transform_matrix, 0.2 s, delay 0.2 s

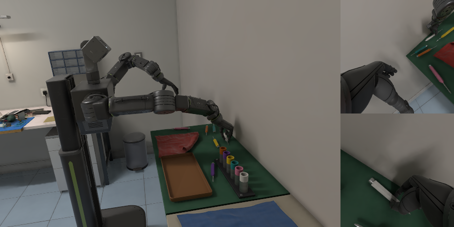R 706 -140 15, 0 0 -100, 98 -21 0, 4, tips 13 28 104, 13 51 105, 5 37 54, -8 34 49, -18 34 44. L 457 187 195, 0 0 -100, -100 0 0, 81, tips 13 10 103, 18 -89 104, 3 -90 105, -11 -90 102, -24 -88 86. Base. Camera 279 -1236 564, 12 94 -32, 99 -15 -7
right matrix: 0.208 0.978 0.002 0.706 0.978 -0.208 0.002 -0.140 0.002 0.002 -1.000 0.015; gripper: 0.004; thumb: 0.013 0.028 0.104; index: 0.013 0.051 0.105; middle: 0.005 0.037 0.054; ring: -0.008 0.034 0.049; little: -0.018 0.034 0.044
left matrix: 0.000 -1.000 -0.002 0.457 -1.000 0.000 -0.002 0.187 0.002 0.002 -1.000 0.195; gripper: 0.081; thumb: 0.013 0.010 0.103; index: 0.018 -0.089 0.104; middle: 0.003 -0.090 0.105; ring: -0.011 -0.090 0.102; little: -0.024 -0.088 0.086
base: 0.000 0.000 0.000

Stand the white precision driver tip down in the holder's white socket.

right matrix: 0.208 0.978 0.000 0.697 0.978 -0.208 0.002 -0.200 0.002 0.000 -1.000 0.015; gripper: 0.000; thumb: 0.014 0.035 0.102; index: 0.014 0.045 0.103; middle: 0.005 0.037 0.055; ring: -0.008 0.035 0.049; little: -0.018 0.035 0.043
left matrix: 0.000 -1.000 -0.002 0.457 -1.000 0.000 -0.001 0.187 0.001 0.002 -1.000 0.194
